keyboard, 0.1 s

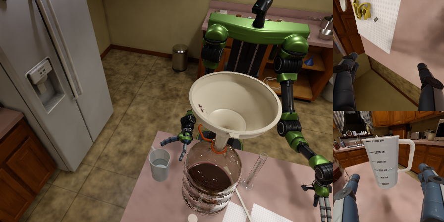R 35 1081 713, -70 14 -70, -70 0 71, 126, tips 0 -75 146, 12 74 147, -12 74 147. L 756 1105 383, 3 74 -67, 31 63 71, 126, tips 0 75 145, 12 -74 147, -12 -74 147. Camera 2114, 0 72 69, 100 0 0

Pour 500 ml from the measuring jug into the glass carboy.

R> a2 s5 e1 x4 thumb 0 2 0 index 0 -2 0 middle 0 -2 0
